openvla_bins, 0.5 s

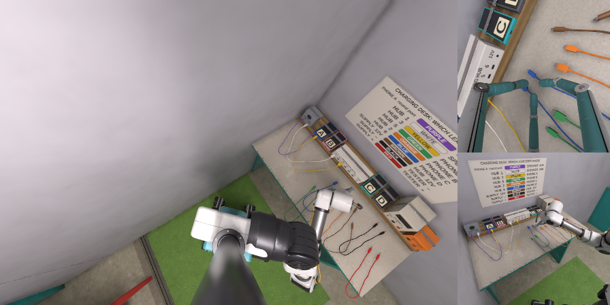R 634 229 1047, 49 6 87, -73 57 38, 23, tips 0 -18 199, 16 9 199, -16 9 199. Base. Camera 1143, 0 -36 -93

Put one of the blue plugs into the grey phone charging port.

162 126 173 128 129 130 34 128 128 128 128 128 128 128 128 128 128 128 128
